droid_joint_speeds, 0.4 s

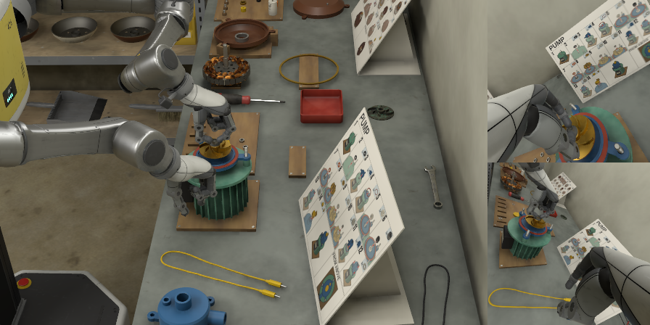R joints 94 91 -106 125 91 -30 7, 576 -326 226, 0 0 -100, 71 70 0, 13, tips 15 30 134, 16 71 135, 7 47 81, -11 43 72. L joints 79 27 -79 115 46 -101 113, 592 -48 188, 0 -1 -100, -98 -21 0, 0, tips 18 -39 123, 19 -64 124, 7 -47 80, -11 -43 71. Torso joints 724. Base. Camera 798 -1569 1246, -7 80 -59, 100 6 -4

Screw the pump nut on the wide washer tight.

[0.00, 0.00, 0.00, 0.00, 0.01, -0.01, 0.00, 0.88, 0.000, 0.000, 0.000, 0.000, 0.000, 0.000, 0.000, 0.000, 0.000, 0.000, 0.000, 0.000, -0.02, 0.50, -0.08, 0.15, 0.02, 1.45, -1.74, 1.00, 0.002, -0.020, -0.008, 0.002, 0.015, -0.010, 0.000, 0.001, -0.010, 0.000, 0.001, -0.010, -0.003, 0.000, 0.000, -0.002]
